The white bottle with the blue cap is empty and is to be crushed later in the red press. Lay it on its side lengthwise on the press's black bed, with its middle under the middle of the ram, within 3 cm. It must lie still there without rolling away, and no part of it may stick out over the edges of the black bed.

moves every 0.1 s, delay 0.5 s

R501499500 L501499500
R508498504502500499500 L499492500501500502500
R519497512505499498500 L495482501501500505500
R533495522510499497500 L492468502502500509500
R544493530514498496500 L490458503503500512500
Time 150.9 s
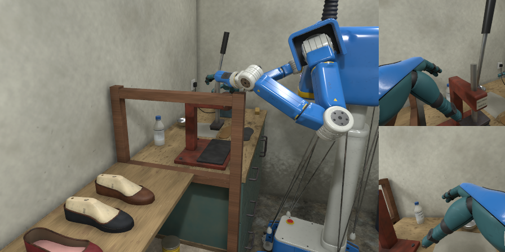C519 R546596679443548433418465545096t515488623i521606624m504606625e670555706 L532559556496565576584544467096t515512623i521394624m504394625e619576477

R551492534516498495500 L490450503504500515500
R553492535516498495500 L491448503504500515500
R553493535516498495500 L494447502504500515500
R552493535516498495500 L496447501504500515500
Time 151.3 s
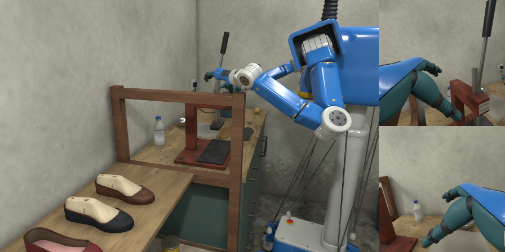C519 R552596683445554436417464542096t515488623i521606624m504606625e675550708 L530554557492564576581549468096t515512623i521394624m504394625e615576477

R551493534516498495500 L498453500504500514500
R552494534516498495500 L500460499504500511500
R552493535516497494500 L501473499503500507500
R553494535516497494500 L502487499501500504500
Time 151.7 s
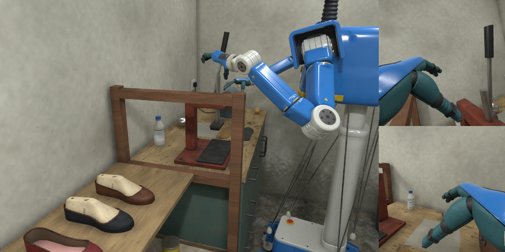C519 R572594698450570449413461532096t515488623i521606624m504606625e690532711 L525534558480557580570565470096t515512623i521394624m504394625e605575477

R552493535516498495500
R552494533516498495500
R552494534516498495500
R552494534516498494500
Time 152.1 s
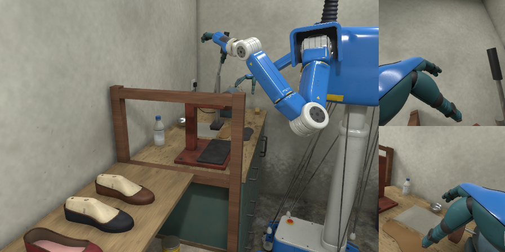C519 R593592713457583465410462521096t515488623i521606624m504606625e700516709 L524518558472550582559577473096t515512623i521394624m504394625e597572478

R547495531515499495500
R538495525512499496500
R526497516508499497500
hold
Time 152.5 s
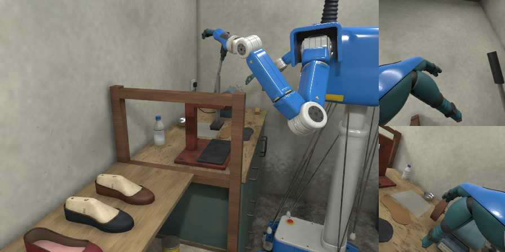C519 R613590728464592484407465510096t515488623i521606624m504606625e706501704 L524517558471550582557577473096t515512623i521394624m504394625e597573478

hold
hold
hold
R501498499
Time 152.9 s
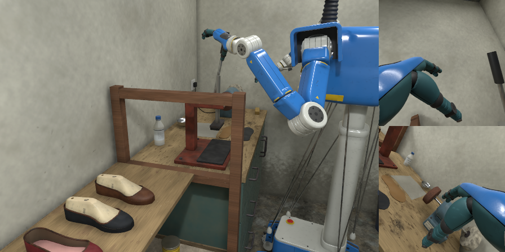C519 R629589739469595499405469502096t515488623i521606624m504606625e706493701 L524517558471550582557577473096t515512623i521394624m504394625e597573478

R501497498 L502498498
R502497498 L502497497
hold
R501498498
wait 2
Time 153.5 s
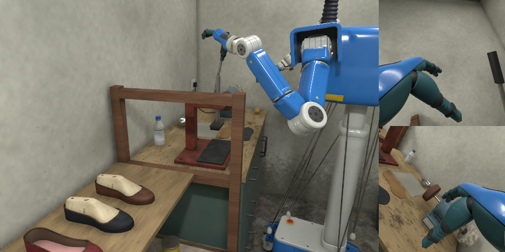C519 R629589739470595499405470502096t515488623i521606624m504606625e707492701 L524517558471550582557577473096t515512623i521394624m504394625e597573478

B500500501
B498499508
B495498520
B490496536
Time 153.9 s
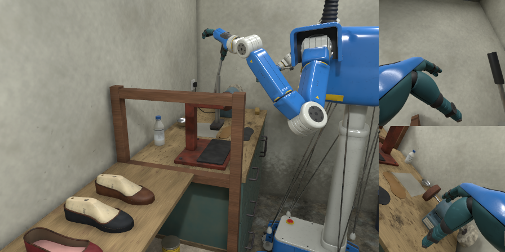C519 R630589739470595499405470502096t515488623i521606624m504606625e706492701 L524517558471550582557577473096t515512623i521394624m504394625e597572478

B487494550
B484492561
B482491569
B481490575
B480490578
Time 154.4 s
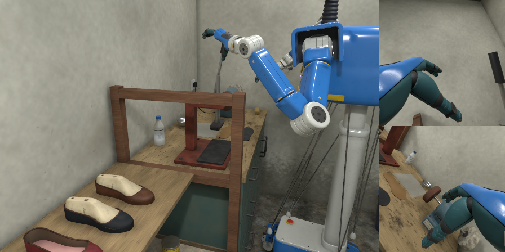C519 R625589738470595498405470499096t515488623i521606624m504606625e702492703 L526517553468550581559577476096t515512623i521394624m504394625e604572474

B481490576
B482491570
L501499500 B485492562
B487494551
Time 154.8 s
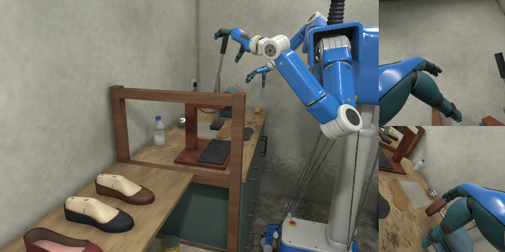C519 R604589728470595493407470481096t515488623i521606624m504606625e685492708 L540517528454550574562577487096t515512623i521394624m504394625e632572465

B490496538
B494498523
B498499511
B500498512
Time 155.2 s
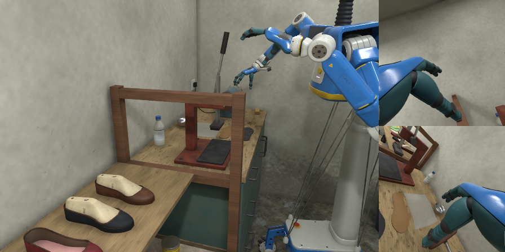C519 R582589712473595487412470462096t515488623i521606624m504606625e666492710 L562517504440549562563577500096t515512623i521394624m504394625e664572461

B500496524
B500493540
B500491554
B500489564
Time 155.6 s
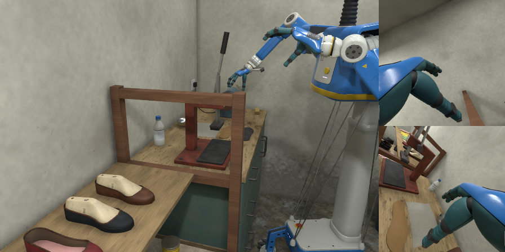C519 R573589704474595484417470454096t515488623i521606624m504606625e658492709 L573517494434549556563578506096t515512623i521394624m504394625e676572461

B500488571
B500488576
B500488577
B500488574
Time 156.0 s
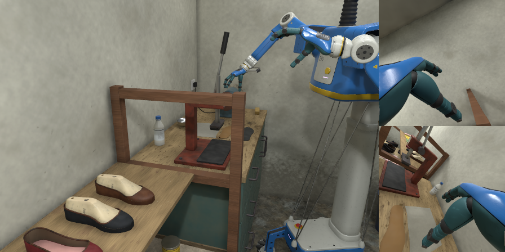C519 R563589696475595482421470447096t515488623i521606624m504606625e645492708 L580517487429550551562577511096t515512623i521394624m504394625e688572463

B500489568
B500491557
B500493545
B500495531
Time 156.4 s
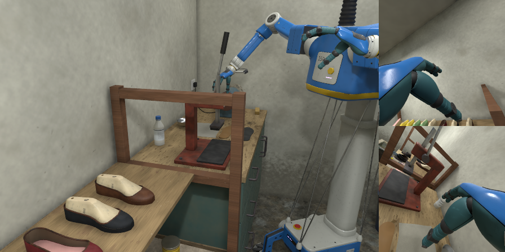C519 R541589674480595478433470432096t515488623i521606624m504606625e618492702 L600517473421550535559577524096t515512623i521394624m504394625e711572472

B500498516
hold
hold
hold
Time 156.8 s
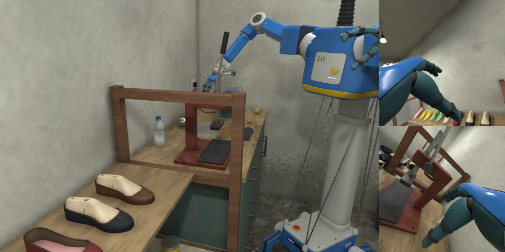C519 R526589650484595474446470421096t515488623i521606624m504606625e598492693 L621517464416550520554577534096t515512623i521394624m504394625e728572482

hold
hold
hold
R501502500e500503500 L501502500e500503500
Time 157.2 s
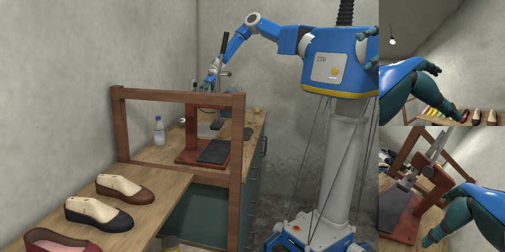C519 R523589645485595474450470419096t515488623i521606624m504606625e595492691 L625517462415550516552577536096t515512623i521394624m504394625e731572484

R501508500e500510500 L502509500e500510500
R502517500e500518500 L502517500e500519500
R501523500e500525500 L502524500e500525502
R501527500e499528501 L501527500e500527503
R501526501e499526501 L501526500e501525503
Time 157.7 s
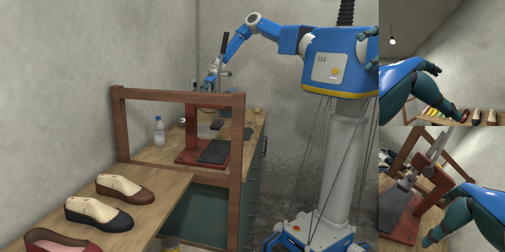C519 R523589645485595474450470419096t515488623i521606624m504606625e595492691 L625517462415550517552577536096t515512623i521394624m504394625e731573484

R502522501e500523500 L502522501e501523501
R502521500e500523500 L502522501e500523500
R501521500e500523500 L502522500e500523500
R501521500e500523500 L502521500e500522499
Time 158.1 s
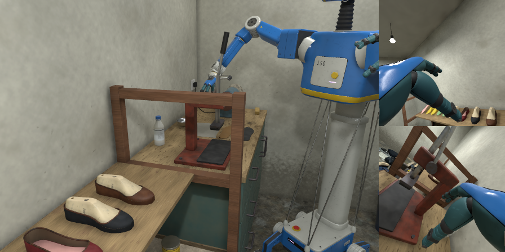C519 R523597645485595474450470419096t515488623i521606624m504606625e595501692 L626525462415550517552577536096t515512623i521394624m504394625e731582484

R501518500e501520499 L501518500e500521497
R501512500e502515498 L501513500e499517495
hold
hold
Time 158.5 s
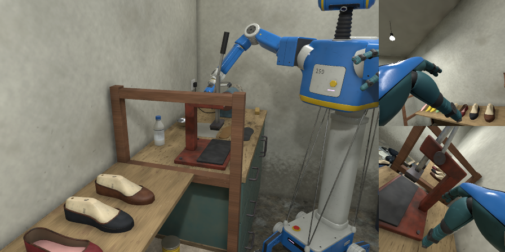C519 R523607645485595474450470419096t515488623i521606624m504606625e595511692 L626535462415550517552577536096t515512623i521394624m504394625e731591485

hold
R502500500
hold
hold
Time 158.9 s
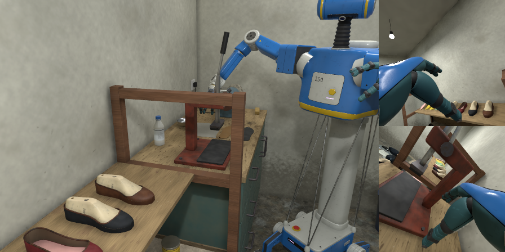C519 R523614645485595474450470419096t515488623i521606624m504606625e595517691 L625542462415550517552577536096t515512623i521394624m504394625e731598483

R493498499502500502500
R481498497505499505500
R466498494509498508500
R453498493512498511500
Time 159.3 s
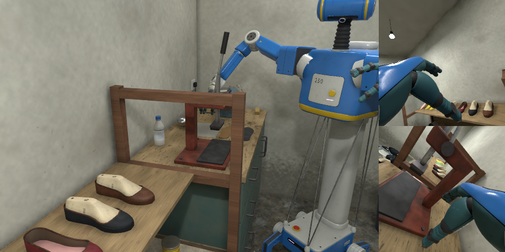C519 R523614645485595474450470419096t515488623i521606624m504606625e595517691 L626542462415550517552577536096t515512623i521394624m504394625e731597483

R443497492514498514500 L501499501
R441497491515498515500
R441498487516497515500
R443498483516497515500
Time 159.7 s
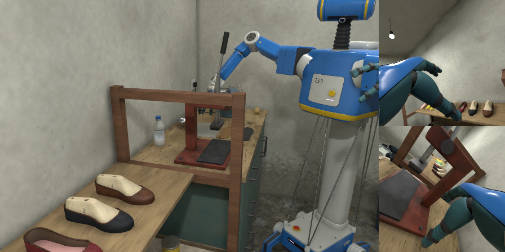C519 R518614644481596477452471417096t515488623i521606624m504606625e594521692 L626542462415550517552577536096t515512623i521394624m504394625e731597483

R445499478517497516500
R448500474518497516500
R453500474518498515500
R461501478516498513500
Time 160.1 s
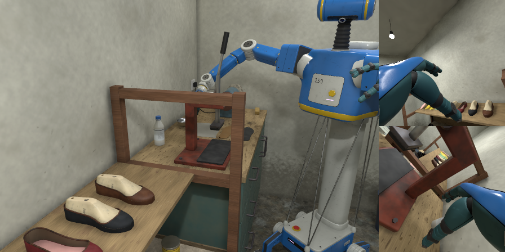C519 R496613641465594494459479411096t515488623i521606624m504606625e586534690 L625542462415550517552577536096t515512623i521394624m504394625e731597484

R476501487511499509500
R490500495505499505500
hold
R502499503
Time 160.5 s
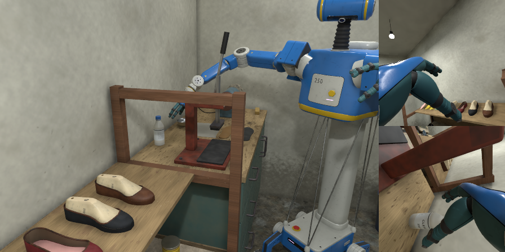C519 R473613633447584513466492406096t515488623i521606624m504606625e572540678 L625542462415550517552577536096t515512623i521394624m504394625e731597484

hold
R500502501t500507501i500494501m500493500
R495510502t500512501i500488501m500488500
R491521505t500508501i500488501m500488500
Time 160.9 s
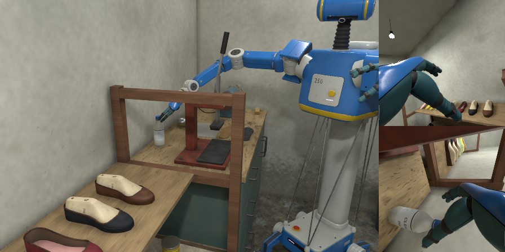C519 R463613628438575521467500405096t515488623i521606624m504606625e567540671 L625542462415550517552577536096t515512623i521394624m504394625e731597484

R488529507t500505500i500496500m500495500
R486531507
R485532506t500508501i500497500m500499500
R486530506t500501500i500501500m500499500
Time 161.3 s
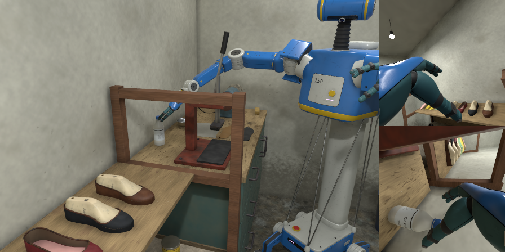C519 R463614628438575521467500405095t515492624i521602625m504603625e567542671 L626542462415550517552577536096t515512623i521394624m504394625e731597484

R490525505t500507501i500496501m500497500
R493517504t500499500i500500499m500499500
R497508502t500505500i500495500m500498500
Rt500509500i500494500m500497500
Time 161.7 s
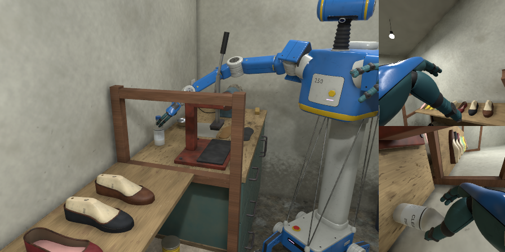C519 R458626631438576521468500405080t515499624i521594626m504595625e565558665 L626542462415550517552577536096t515512623i521394624m504394625e731597484

Rt500498499i500501500m500499500
hold
Rm500501500
Rm500501500
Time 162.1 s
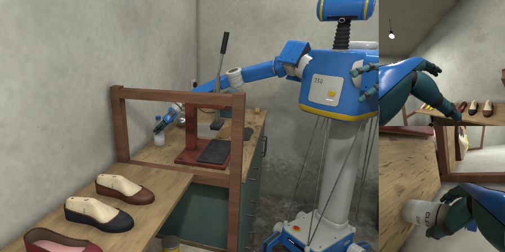C519 R453635632438575521468500405073t515504625i521591626m504593625e564567658 L625542462415550517552577536096t515512623i521394624m504394625e731597484

hold
hold
hold
R501498500
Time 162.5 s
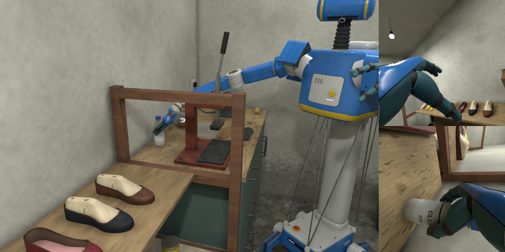C519 R453636633438575521467500405072t515504624i521591626m504591625e564567658 L626542462415550517552577536096t515512623i521394624m504394625e731597484

Rt500506500i500495500m500495500
hold
Rt500506500i500495500m500495500
Rt500506500i500495500m500495500
R501498500t500505500i500495500m500495500
Rt500505500i500495500m500495500
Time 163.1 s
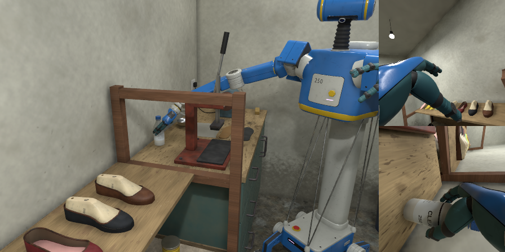C519 R453636632438575521467500405074t515502624i521592625m504592625e564567658 L626542462415550517552577536096t515512623i521394624m504394625e731597484

Rt500504500i500495500m500495500
Rt500499500i500501500m500495500
Rt500501500i500499500m500499500
Rt500506500i500497500
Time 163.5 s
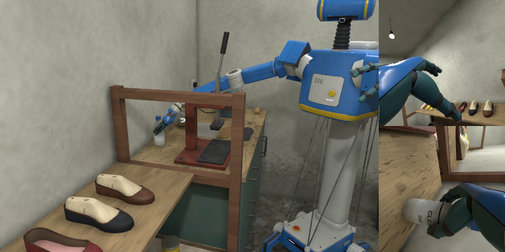C519 R453636632438575521467500405060t515510624i521585625m504585625e564567658 L626542462415550517552577536096t515512623i521394624m504394625e731597484

Rt500512499i500494499m500499499
Rt500512499i500493499m500497499
R503494500499501499500t500511499i500493499m500496499
R507487501496501497500i500492499m500495499
R513481504491502495500i500492500
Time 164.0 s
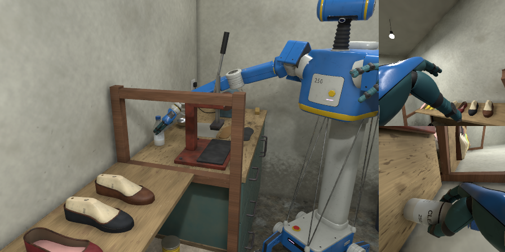C519 R453636632438575521467500405056t515511624i521582625m504581626e564567658 L626542462415550517552577536096t515512623i521394624m504394625e731597484

R520481507486503492500t501511499m500496500
R527483509481504490500
R533486509478505489500
R538489511476506488500
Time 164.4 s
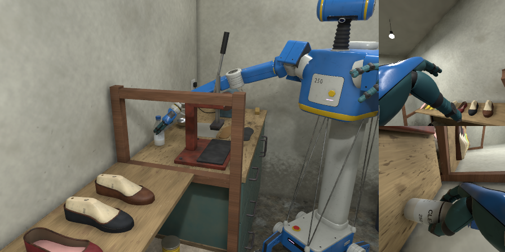C519 R454635632439576521467499406053t515513624i521581625m504581625e564567658 L625542462415550517552577536096t515512623i521394624m504394625e731597484

R540491511476506488500
R543491512476507489500
R544492511477508489500
R546494510477510489500
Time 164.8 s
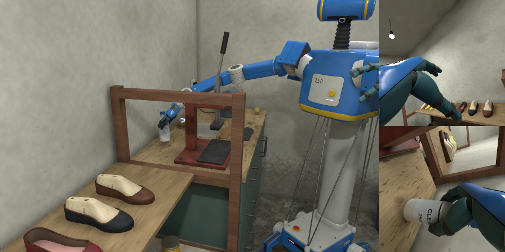C519 R464628635450587504460482410052t515513624i522581626m504580625e570561672 L625542462415550517552577536096t515512623i521394624m504394625e731597484

R548496509477511490500
R550498508478513490500
R549498507479514490500
R547499504480515489500
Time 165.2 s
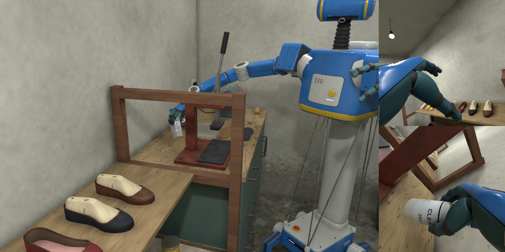C519 R481626638464591479447462424052t515513624i522581626m504580625e582559686 L625542462415550517552577536096t515512623i521394624m504394625e731597484

R545501500481516489500
R541503495483518488500
R537504489484518488500
R532505483485518487500
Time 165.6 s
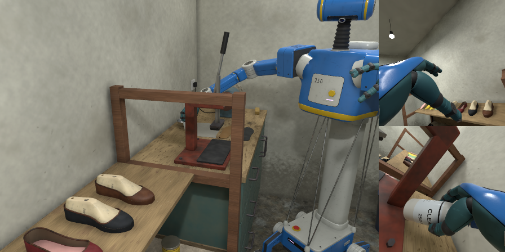C519 R500624641471586458430451448052t515513624i522581626m504580625e599559698 L625542462415550517552577536096t515512623i521394624m504394625e731597484

R528507477486518486500
R524509470486518485500
R522511464486517484500e516535489
R521512458486516484500e512539484
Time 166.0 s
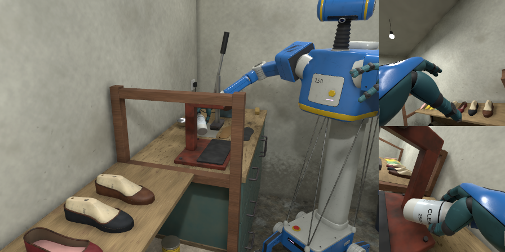C519 R516625639473579445413455479052t515513624i522581626m504580625e616565704 L626542462415550517552577536096t515512623i521394624m504394625e731597484

R522512452486516483500
R523511451488514485500
R522508457490511488500
R516505470494507492500
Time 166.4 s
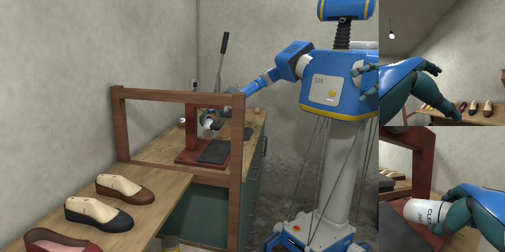C519 R526629627474573437404473509052t515513624i522581626m504580625e626577702 L626542462415550517552577536096t515512623i521394624m504394625e731597484

R509502485
hold
hold
R500499502
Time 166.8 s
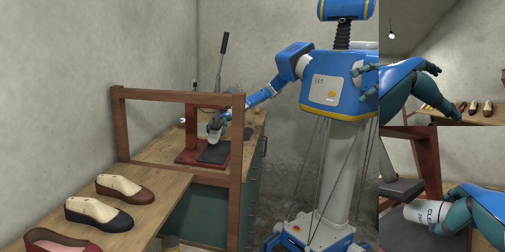C519 R534634609475567430405496530052t515513624i522581626m504580625e631595692 L626542462415550517552577536096t515512623i521394624m504394625e731597484

Rt502511499i499493499
hold
R500499502
R500500502
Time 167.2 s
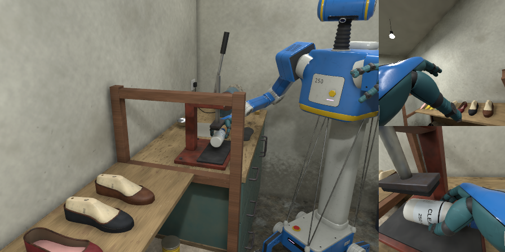C519 R537634605475566429406500533052t515513624i522581626m504580625e632599689 L626542462415550517552577536096t515512623i521394624m504394625e731597484

hold
hold
hold
R497504491
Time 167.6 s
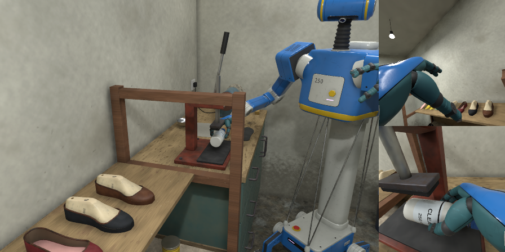C519 R536634605475566429405500533052t516513624i521581625m504580625e632599689 L626542462415550517552577536096t515512623i521394624m504394625e731597484

R494509481
R492514474
R492515475e489518478
R494513481e491513483
R497508489
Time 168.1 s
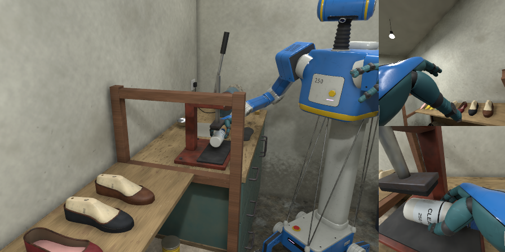C519 R536635605475566429405500533052t516513624i521581625m504580625e631599688 L626542462415550517552577536096t515512623i521394624m504394625e731597484

R500504495
Rt499511499
hold
hold
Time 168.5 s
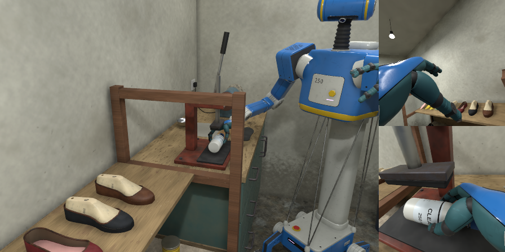C519 R533641595475566429405500533052t516513624i521581625m504580625e627607680 L626542462415550517552577536096t515512623i521394624m504394625e731597484

Rt498508500i499494500m500498500
Rt499503500i500498500m500499500
Rt500499500i500501500m500501500
Rt500497500i500503500m500503500
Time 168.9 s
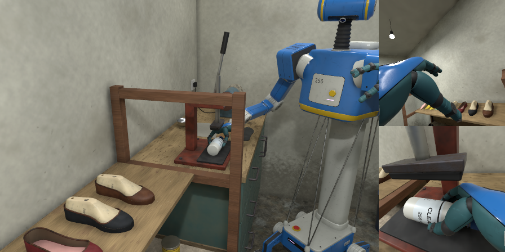C519 R533642593475566429405499533052t517514624i521581625m504580625e627608678 L626542462415550517552577536096t515512623i521394624m504394625e731597484

Rt500495500i500505500m500505500
Rt499491500i500508500m500508500
Rt499494500i500505500
Rt498496500i500502500
Rt499499500i500499500
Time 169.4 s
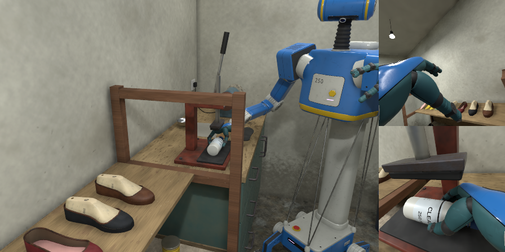C519 R533642593475566429405500533054t517512624i521583625m504581626e627608678 L626542462415550517552577536096t515512623i521394624m504394625e731597484

Rt499500500
hold
hold
R500498501t500489500i500510500m500511500
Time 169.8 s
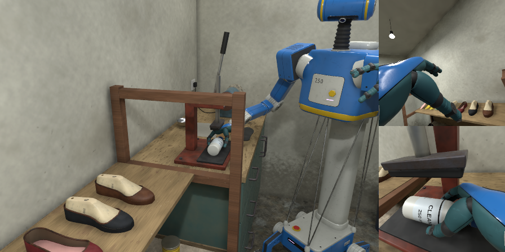C519 R533643593475566429405500533069t516505624i521590625m504589626e627608678 L626542462415550517552577536096t515512623i521394624m504394625e731597484

R501496502
R502491507i500509500
R505486514
R509476528
R511469540
R509467549
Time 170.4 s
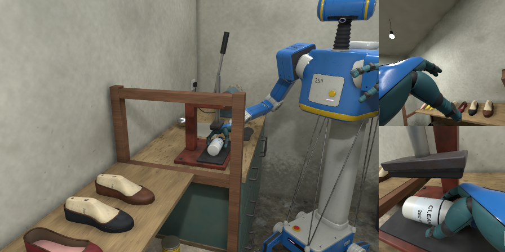C519 R533642593475566429405500533086t515496625i521597626m504597626e627608679 L626542462415550517552577536096t515512623i521394624m504394625e731597484

R505471551e512451540
R500480546e508455532
R496489537e504465522
R496496521499500500500
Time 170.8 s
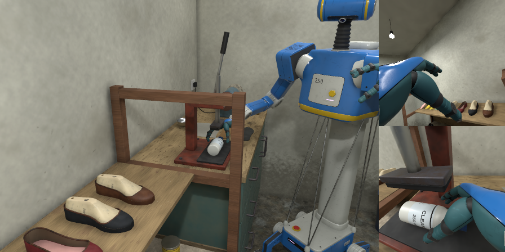C519 R535634603475566429406500533092t515494624i521600626m504600626e630600688 L626542462415550517552577536096t515512623i521394624m504394625e731597484

R498498509
hold
hold
hold
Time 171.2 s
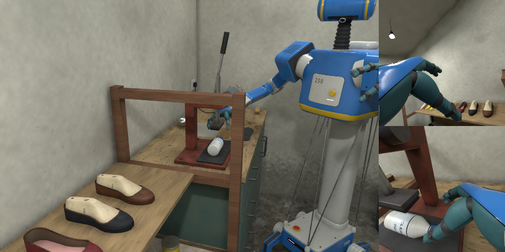C519 R536626621475566429405500533092t515494624i521600626m504600626e633583701 L626542462415549517552577536096t515512623i521394624m504394625e731597484

hold
hold
R501500499
hold
hold
